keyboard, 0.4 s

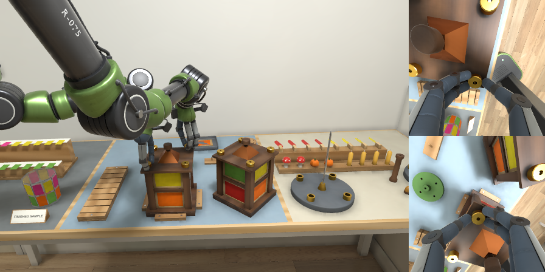R -75 431 873, 3 100 -4, 55 -5 -83, 20, tips 0 -18 145, 12 18 146, -12 19 147. L -191 431 753, -1 100 5, 6 5 -100, 20, tips 0 18 145, 12 -19 146, -12 -19 147. Base. Camera 624, -2 42 91, 100 4 0

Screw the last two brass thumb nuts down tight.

R> a2 r1 s2 q49 z6 thumb 0 -3 1 index 0 2 0 middle 0 1 0 L> d2 w1 q48 z4 thumb 0 1 0 index 0 -1 0 middle 0 -1 0
